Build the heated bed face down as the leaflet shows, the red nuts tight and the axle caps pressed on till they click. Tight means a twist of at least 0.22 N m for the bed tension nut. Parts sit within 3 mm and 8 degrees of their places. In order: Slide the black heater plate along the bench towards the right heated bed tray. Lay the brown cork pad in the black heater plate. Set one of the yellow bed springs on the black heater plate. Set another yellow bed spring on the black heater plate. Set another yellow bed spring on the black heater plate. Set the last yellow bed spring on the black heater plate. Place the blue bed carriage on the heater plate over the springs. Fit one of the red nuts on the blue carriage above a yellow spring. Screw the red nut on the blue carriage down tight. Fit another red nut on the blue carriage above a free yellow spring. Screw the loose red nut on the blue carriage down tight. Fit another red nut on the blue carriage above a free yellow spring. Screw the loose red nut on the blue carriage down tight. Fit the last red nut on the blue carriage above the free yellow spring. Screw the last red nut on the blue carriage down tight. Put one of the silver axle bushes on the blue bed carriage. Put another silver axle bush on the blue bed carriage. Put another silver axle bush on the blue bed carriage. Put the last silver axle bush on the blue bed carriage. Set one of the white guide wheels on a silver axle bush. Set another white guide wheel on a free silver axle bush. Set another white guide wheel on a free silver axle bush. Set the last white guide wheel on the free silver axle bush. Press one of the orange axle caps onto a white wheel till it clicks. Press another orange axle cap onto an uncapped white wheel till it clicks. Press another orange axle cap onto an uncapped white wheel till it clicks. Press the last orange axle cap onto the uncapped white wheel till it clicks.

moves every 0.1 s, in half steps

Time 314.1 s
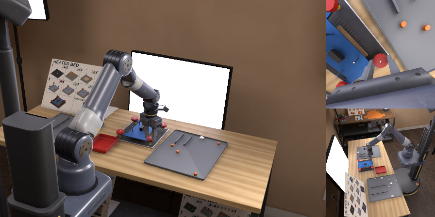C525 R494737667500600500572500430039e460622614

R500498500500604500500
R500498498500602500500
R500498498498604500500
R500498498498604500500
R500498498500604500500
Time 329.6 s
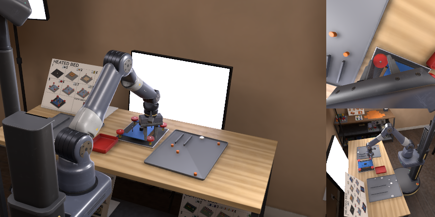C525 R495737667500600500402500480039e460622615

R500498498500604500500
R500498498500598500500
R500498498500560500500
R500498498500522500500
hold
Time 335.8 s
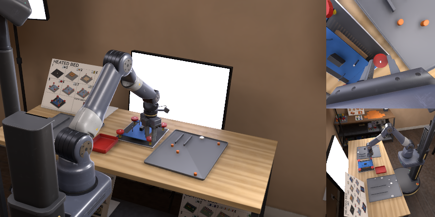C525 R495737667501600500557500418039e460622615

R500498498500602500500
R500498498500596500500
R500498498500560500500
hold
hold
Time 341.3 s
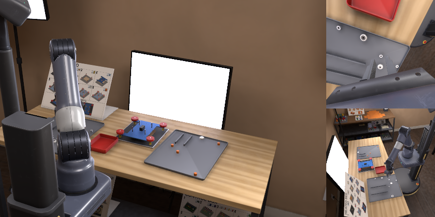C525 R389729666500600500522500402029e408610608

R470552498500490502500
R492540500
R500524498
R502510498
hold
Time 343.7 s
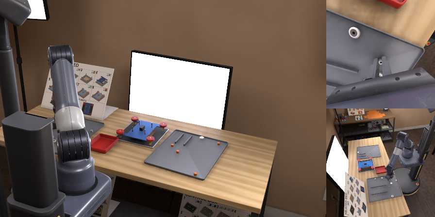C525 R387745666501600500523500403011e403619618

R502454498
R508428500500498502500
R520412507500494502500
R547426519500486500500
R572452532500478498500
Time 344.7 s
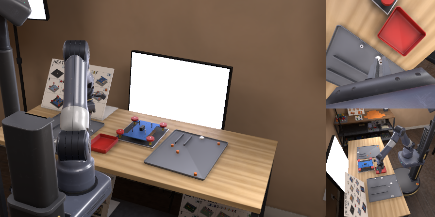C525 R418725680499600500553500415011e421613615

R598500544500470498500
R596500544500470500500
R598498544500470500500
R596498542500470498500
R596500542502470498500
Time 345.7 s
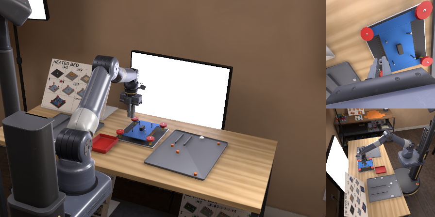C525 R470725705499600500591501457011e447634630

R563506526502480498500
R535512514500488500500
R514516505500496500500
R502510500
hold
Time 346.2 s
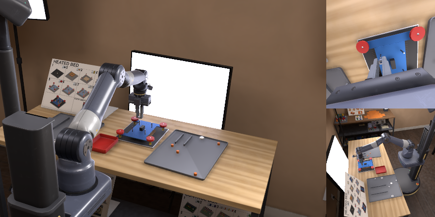C525 R479728709500600500594500467011e452641634

hold
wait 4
R500500500
R500506500
R500510502
R500510500
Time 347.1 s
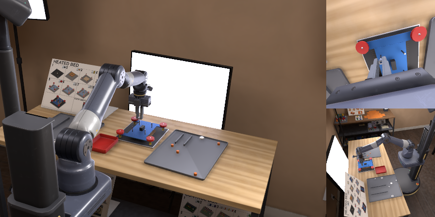C525 R479729709500600500594500466011e452643634

R500508500
R500508498
R500510498
R500510498
R500512498
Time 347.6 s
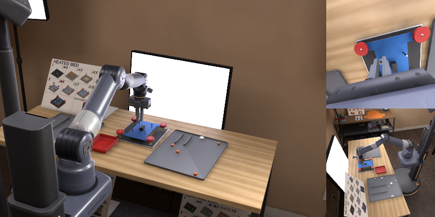C525 R479732709500600500594500466011e452644635

R500510498
R500510498
R500510498
R500510498
R500508498
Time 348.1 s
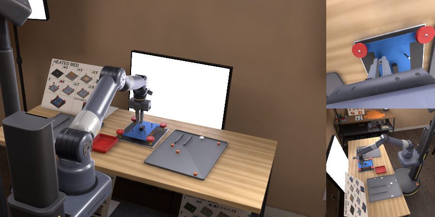C525 R479736709500600500594500466011e452645636

R500508498
R500510498
R500510498
hold
R500500498
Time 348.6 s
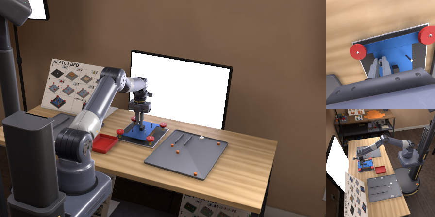C525 R479738709500600500594500466011e452647636

hold
hold
R500498498500500500515
R500498498500500500512
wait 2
R500488498
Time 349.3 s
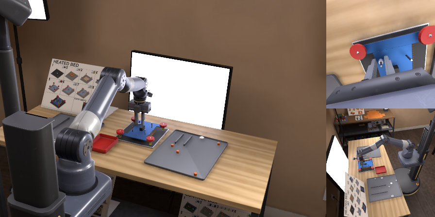C525 R479738709500600500594500466023e452647636

R498468498
R482448493500496500500
R457436485500490500500
R429448480500486500506
R409474475500482500500
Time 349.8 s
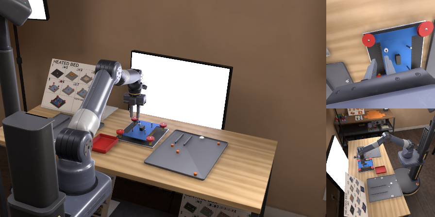C525 R470726707500600500596500473029e447636632

R399492472500480500500
R400496470500480500500
R400498470500480500500
R400500470500480502500
R398498470500480502500
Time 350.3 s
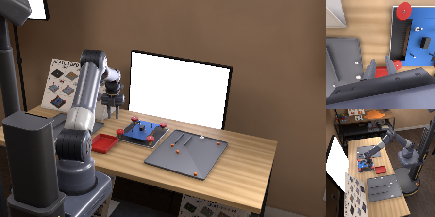C525 R442725700500600500600500492029e433625627

R398498470500480500500
R398498470500480500500
R400498470500478502500
R400496470500478502500
R398498470500480500500
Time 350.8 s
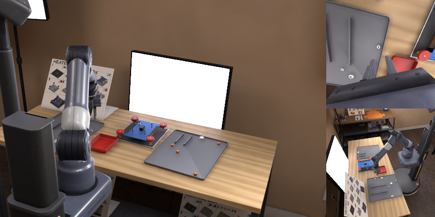C525 R417725693500600500600500510029e419619622

R398498470500480500500
R398498470500480500500
R398498470500480502500
R398500470500478502500
R403504472500480500500
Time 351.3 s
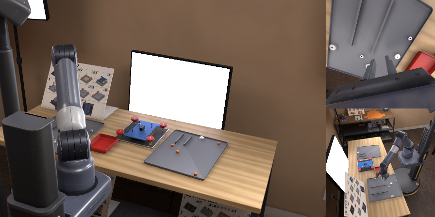C525 R386725685500600500595500531029e405618618

R407512473500482500500
R427528478500484502500
R457546487500490502500
R480548493
R494536496
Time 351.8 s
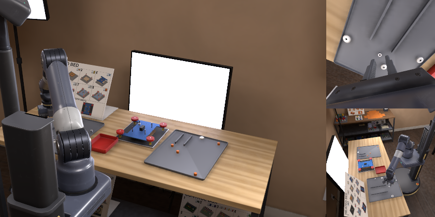C525 R369734681500600500591500541029e396623620

R500520498
hold
hold
hold
hold
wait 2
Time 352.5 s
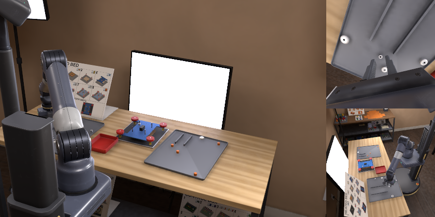C525 R369737681500600500591500541029e395625621

R500518498
R500534498500498500500
R502534498
R502524498500500500500
R502514498
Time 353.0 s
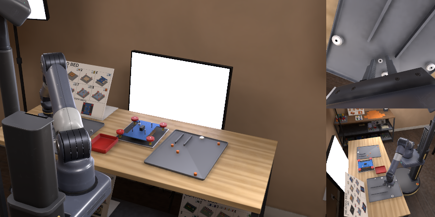C525 R369745681500600500591500542029e394629623

R500504500
hold
hold
R500500498500500500471
hold
R502498498
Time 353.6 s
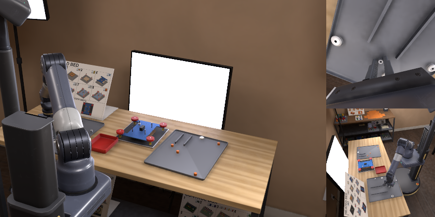C525 R369745681500600500591500542015e394629624

hold
hold
hold
R500494498
R500476498
R502454498
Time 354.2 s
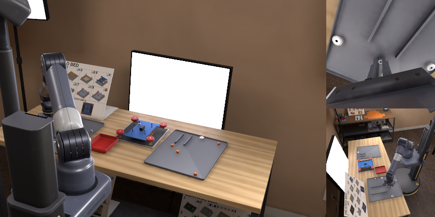C525 R369743681500600500591500542012e394628623

R510426499500502500500
R524410501500504500500
R556426507500510500500
R585456513500518500500
R601482518500520500500
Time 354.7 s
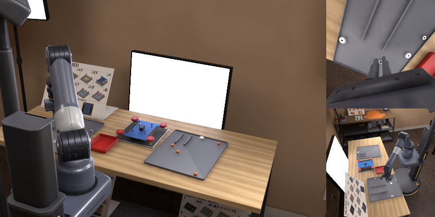C525 R380725682500600500594500534012e403618617

R605494518500520500500
R609498518500522500500
R607498516500522498500
R607500516500522498500
R607498516500522500500
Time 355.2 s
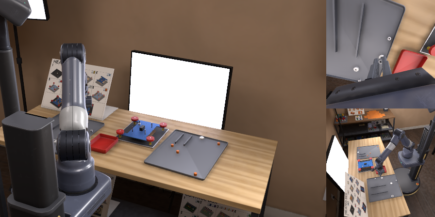C525 R409725687500600500599500514012e417617619

R609498516500520500500
R609498516500520498500
R609498518500522498500
R607500516500522500500
R607500516502522500500
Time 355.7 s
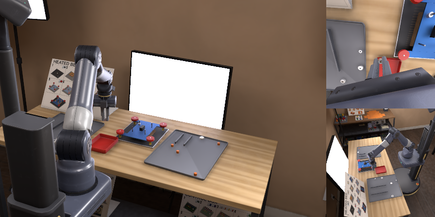C525 R436725692500600499600500496012e431620622

R609498516502522498500
R607498516500522498500
R607498518500522500500
R607498516500522500500
R607498516500520498500
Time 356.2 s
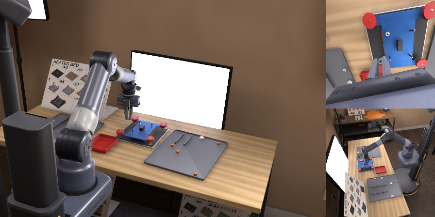C525 R468725697499600500596500474012e446627626

R607500516500520498500
R605500516502520500500
R589502513502518500500
R572504510500514498500
R542512506500508498500
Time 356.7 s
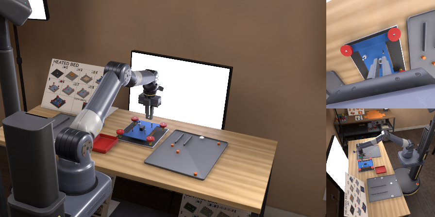C525 R494725701500600500591500458012e459639630

R516518501
R502512498500502500500
hold
hold
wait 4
R500500498
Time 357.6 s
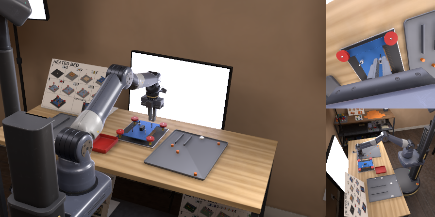C525 R496728702500600500590500456012e460642630

R500506498
R500510500
R500510500
R498510498
R498510498
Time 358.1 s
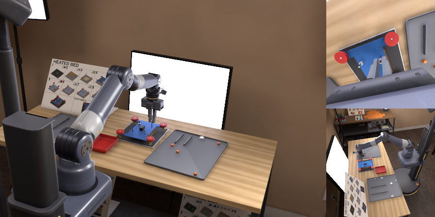C525 R496731702500600500590500456012e460643631

R500510498
R500508498
R500510498
R500510498
R500510498
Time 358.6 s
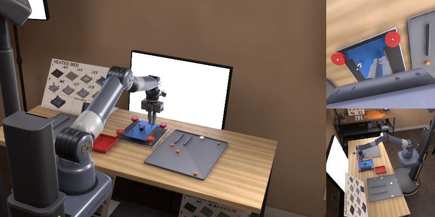C525 R496734702500600500590500456012e460644632

R500510498
R500510498
R500510498
R500508498
R500508498
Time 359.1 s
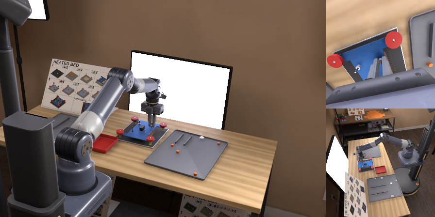C525 R496737702500600500590500456012e461646632

R500508498
R500506498
hold
hold
R500500498500500500515
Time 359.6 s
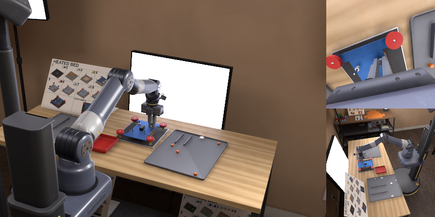C525 R496738702500600500590500456012e461646632

R500500498500500500511
hold
hold
R498488500
R498468500
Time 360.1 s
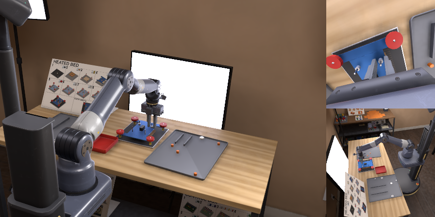C525 R496737702500600499590500456023e461646632

R488448499502494500506
R468436496502484500500
R446444495500474500500
R434470496500468500500
R426492496500464500500
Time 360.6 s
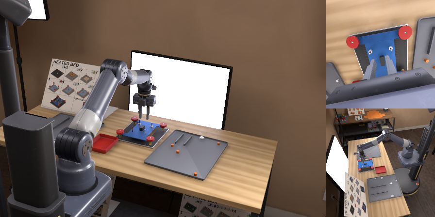C525 R484725702500600500597500476029e454635629

R426500496500464500500
R426498496500464500500
R426498496500466500500
R424498496500464500500
R426498496500464500500
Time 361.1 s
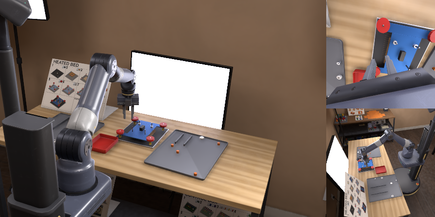C525 R463725701501600501599499510029e444629628

R428498494500466502500
R428498494500464502500
R428498496500464500500
R426498496500464500500
R426498496500466500500
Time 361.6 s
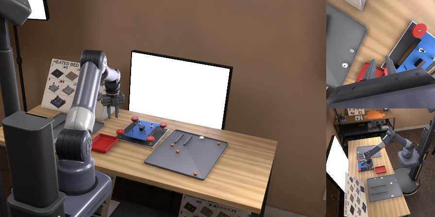C525 R443725701500600500590500543029e434626627

R426498496500466500500
R426498496500464502500
R428498494500464502500
R428502494500464500500
R430508496500466500500
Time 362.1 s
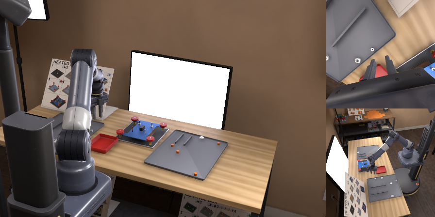C525 R423726700500600500571500570029e424624627

R440524497500472500500
R462544496500482502500
R482550497500490502500
R494540498
R500520498
